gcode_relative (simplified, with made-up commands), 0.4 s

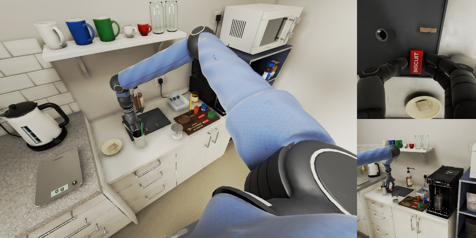R 808 -167 31, 0 0 -100, -100 2 0, 40, tips 0 -32 177, 15 31 178, -15 30 178. Base. Head -34 44. Camera 126 -52 744, 59 -41 -69, -57 -82 0

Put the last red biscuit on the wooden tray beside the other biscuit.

G91 G1 X0.0 Y0.0 Z0.0 A0.0 B0.0 C0.0 S24.9
M100 (thumb) 0.0 6.8 0.8
M100 (index) 0.0 -10.4 0.6
M100 (middle) 0.0 -7.0 -0.2
